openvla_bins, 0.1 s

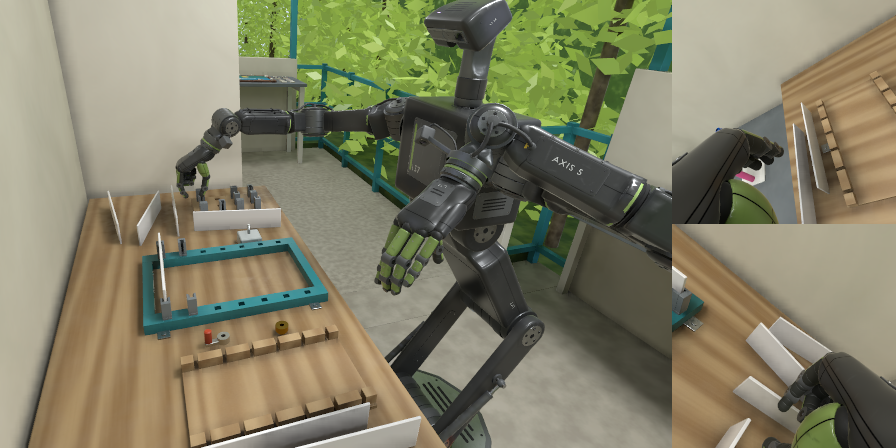R -407 -88 1232, -6 89 44, -93 12 -36, 15, tips 15 26 124, 15 68 125, 6 43 74, -10 40 66, -21 39 60. L 113 64 641, -6 90 43, 79 -22 57, 96, tips 15 12 123, 21 -106 124, 4 -106 125, -13 -107 122, -28 -104 102. Base. Camera 1434, 7 -90 -43

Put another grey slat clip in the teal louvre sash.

126 120 145 127 127 128 39 128 128 128 128 128 128 128 128 128 128 128 128 128 128 128 128 128 128 128 128 128 255 128 128 128 128 128 128 128 128 128 128 128 128 128 128 128 128 128 128
